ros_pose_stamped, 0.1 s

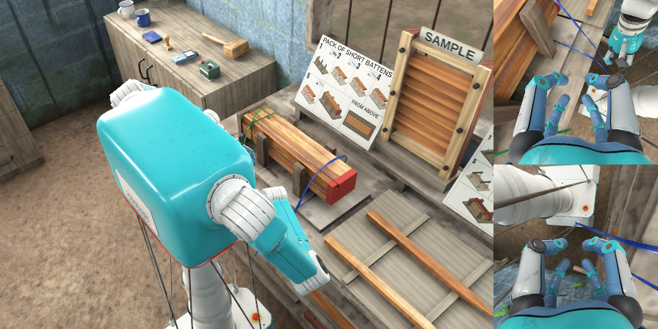R 217 -80 809, -20 5 -98, 70 -69 -18, 35, tips 0 -26 123, 22 0 122, 0 23 122, -22 0 122. L 306 107 971, 26 -66 -70, -49 -72 50, 36, tips 0 27 123, 23 0 123, 0 -23 123, -23 0 123. Base. Camera -320 -792 2093, 40 58 -71, 79 -62 -6
right_pose: {position: {x: 0.2168, y: -0.0796, z: 0.8092}, orientation: {x: -0.916, y: -0.387, z: 0.081, w: 0.063}}
right_gripper: {position: 0.0348}
right_thumb: {thumb_x: 0.0000, thumb_y: -0.0256, thumb_z: 0.1228}
right_index: {index_x: 0.0220, index_y: 0.0000, index_z: 0.1222}
right_middle: {middle_x: 0.0000, middle_y: 0.0226, middle_z: 0.1224}
right_ring: {ring_x: -0.0220, ring_y: 0.0000, ring_z: 0.1222}
left_pose: {position: {x: 0.3055, y: 0.1069, z: 0.9711}, orientation: {x: 0.902, y: -0.195, z: 0.214, w: 0.321}}
left_gripper: {position: 0.0363}
left_thumb: {thumb_x: 0.0000, thumb_y: 0.0269, thumb_z: 0.1230}
left_index: {index_x: 0.0233, index_y: 0.0000, index_z: 0.1228}
left_middle: {middle_x: 0.0000, middle_y: -0.0228, middle_z: 0.1228}
left_ring: {ring_x: -0.0230, ring_y: 0.0000, ring_z: 0.1226}
base: {forward: 0.0000, left: 0.0000, turn_left: 0.000}

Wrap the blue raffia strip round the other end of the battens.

right_pose: {position: {x: 0.2224, y: -0.0638, z: 0.7908}, orientation: {x: -0.917, y: -0.386, z: 0.077, w: 0.069}}
right_gripper: {position: 0.0356}
right_thumb: {thumb_x: 0.0000, thumb_y: -0.0248, thumb_z: 0.1228}
right_index: {index_x: 0.0251, index_y: 0.0000, index_z: 0.1226}
right_middle: {middle_x: 0.0000, middle_y: 0.0251, middle_z: 0.1227}
right_ring: {ring_x: -0.0250, ring_y: 0.0000, ring_z: 0.1226}
left_pose: {position: {x: 0.3057, y: 0.1070, z: 0.9710}, orientation: {x: 0.902, y: -0.195, z: 0.214, w: 0.321}}
left_gripper: {position: 0.0352}
left_thumb: {thumb_x: 0.0000, thumb_y: 0.0242, thumb_z: 0.1224}
left_index: {index_x: 0.0246, index_y: 0.0000, index_z: 0.1229}
left_middle: {middle_x: 0.0000, middle_y: -0.0250, middle_z: 0.1230}
left_ring: {ring_x: -0.0252, ring_y: 0.0000, ring_z: 0.1228}
